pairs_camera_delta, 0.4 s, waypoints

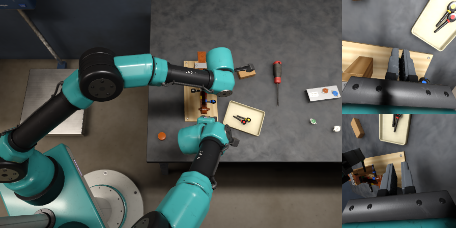R 154 44 960, 45 -18 87, -1 98 20, 12. L 205 -107 1034, 25 31 92, 0 95 -32, 6. Camera 1041, 0 -32 -95

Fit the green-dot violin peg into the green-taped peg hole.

R: position x=+0 y=+0 z=+0 | L: position x=+0 y=-1 z=-5 rotation rx=+0.0 ry=+0.4 rz=-0.2 grip=-6
